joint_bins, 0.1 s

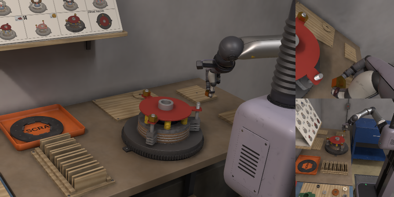R joints 144 67 38 124 68 75 -93, 463 -259 180, 1 0 -100, 85 -52 1, 10, tips 13 23 104, 13 54 105, 5 38 52, -8 36 47. Torso joints 781. Base. Camera -336 640 676, 71 -57 -41, -60 -80 8

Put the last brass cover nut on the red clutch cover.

125 121 127 125 129 124 132 0 128 128 128 128 128 128 128 128 128 128 128 128 128 128 128 128
